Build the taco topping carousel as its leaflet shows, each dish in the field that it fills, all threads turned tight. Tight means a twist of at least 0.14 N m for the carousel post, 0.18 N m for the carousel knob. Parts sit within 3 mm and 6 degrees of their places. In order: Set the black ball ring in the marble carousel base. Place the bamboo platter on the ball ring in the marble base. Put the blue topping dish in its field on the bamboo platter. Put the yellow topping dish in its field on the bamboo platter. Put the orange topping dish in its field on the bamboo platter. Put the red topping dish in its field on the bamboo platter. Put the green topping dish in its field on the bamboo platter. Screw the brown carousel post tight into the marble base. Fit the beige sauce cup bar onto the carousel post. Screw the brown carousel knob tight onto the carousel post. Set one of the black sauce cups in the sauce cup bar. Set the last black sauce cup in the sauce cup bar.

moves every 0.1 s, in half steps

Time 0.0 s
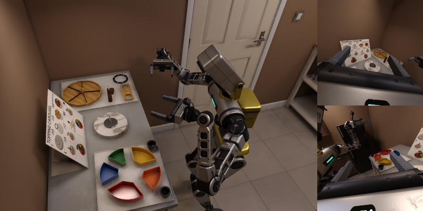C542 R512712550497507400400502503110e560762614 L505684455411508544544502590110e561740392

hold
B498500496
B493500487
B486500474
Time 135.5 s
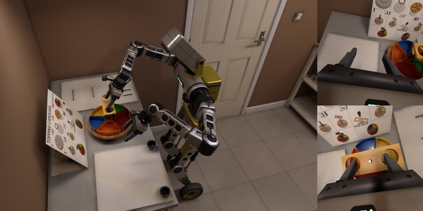C542 R432743522449585485472500596076e472697602 L464738458430570487482500598076e562717428

R500454513502492496497
R497462535502488493500
R494480555504482489500
R493496566505476486500e499502561
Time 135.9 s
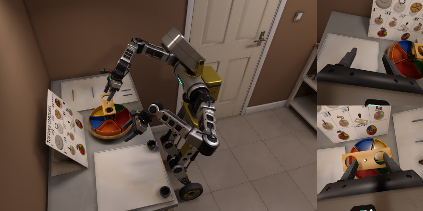C542 R432735530455588482463500593073e472695609 L464738458430570487482500598076e562717428

R494506568506474485497
R497512571508472484500
R496518576511472484500
R492522582511472484500
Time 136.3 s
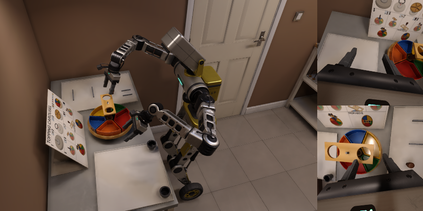C542 R431737546470593480444500583070e473699623 L464738458430570487482500598076e562717428

R493524586512470486496
R493526589512470486500
R491526590515472486500
R491526593516472488500
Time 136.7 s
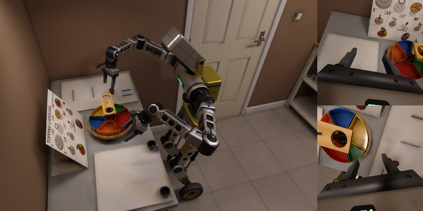C542 R429743565485597483427500569066e474704635 L464738458430570487482500598076e562717428

R492526595514470489496
R491528596514470489500
R489532594515472491500
R491544590515472491500
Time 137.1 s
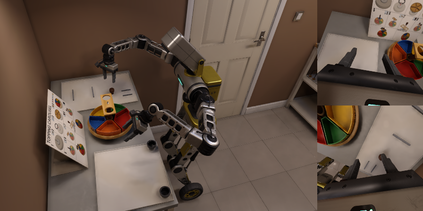C542 R427749587495600492414500550062e477708643 L464738458430570487482500598076e562717428

R491556583515474491500
R493574569512484496500e512520526
R493588553504492499497
R494586532
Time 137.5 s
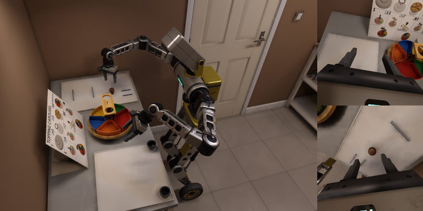C542 R425765602500600500408500538059e480713650 L464738458430570487482500598076e562717428

R497576512
R500554503
R500532500
R500514500
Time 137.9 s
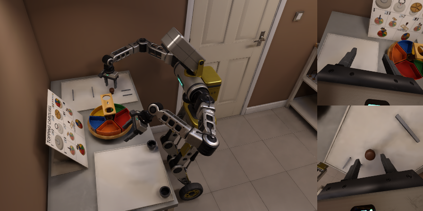C542 R425778604500600499407501538059e480718651 L464738458430570487482500598076e562717428

hold
hold
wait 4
R500512500
R500526500503500500500
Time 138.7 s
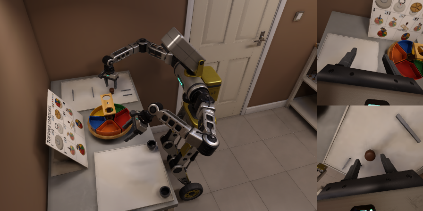C542 R425779604500600499408500538059e480719651 L464738458430570487482500598076e562717428

R500540500
R502548499
R500542500
R500528500
